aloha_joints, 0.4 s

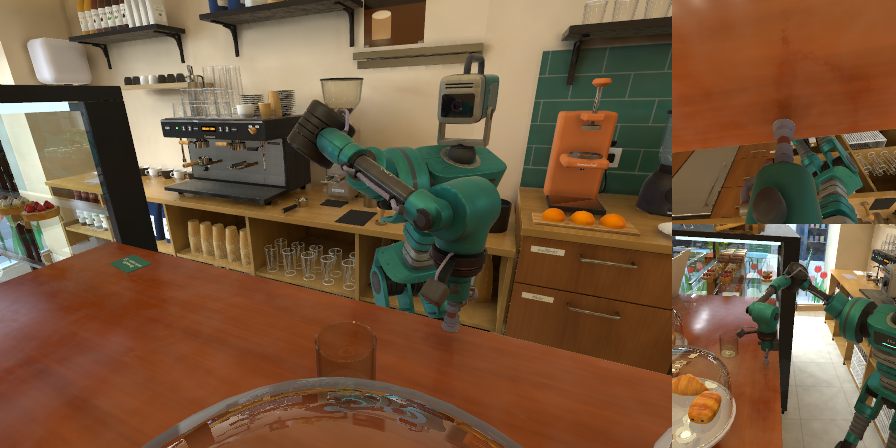R joints -15 132 24 89 -56 72 -124, 448 -302 27, 0 0 -100, -64 -77 0, 0. Torso joints 426. Camera 783 -589 345, -88 30 -35, 33 94 -2
[-0.270, 2.297, 0.420, 1.550, -0.976, 1.259, -2.172, 0.00, 0.426]

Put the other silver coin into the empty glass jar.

[-0.179, 2.297, 0.422, 1.327, -0.923, 1.483, -2.359, 0.00, 0.426]
